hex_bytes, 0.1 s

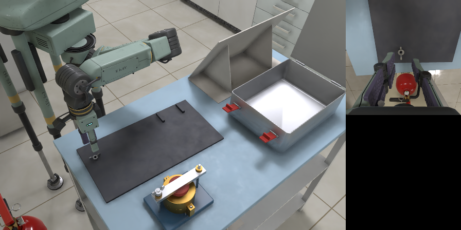R -245 759 612, 1 100 0, 54 -1 -84, 33. Base. Camera 862, 1 72 69, 100 -1 0

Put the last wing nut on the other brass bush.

7FA7F08657FF7FF7F6B97800800800
